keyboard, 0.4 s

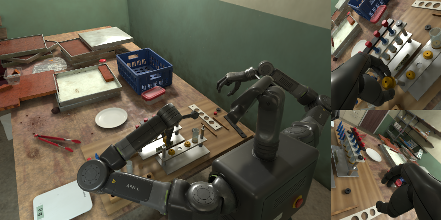R 315 616 931, -34 94 6, -92 -34 17, 40, tips 14 20 124, 24 75 126, 6 75 125, -10 40 66, -21 39 59. L 9 670 645, 1 100 -8, 25 -8 -96, 28, tips 15 -25 124, 24 -67 125, 6 -68 125, -10 -43 56, -22 -42 51. Base. Camera 886, 0 62 78, 100 -1 0

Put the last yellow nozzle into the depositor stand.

L> d52 f50 w48 e11 x14 thumb 0 2 1 index 0 -1 0 middle 0 -1 1 ring 0 1 2 little 0 1 2
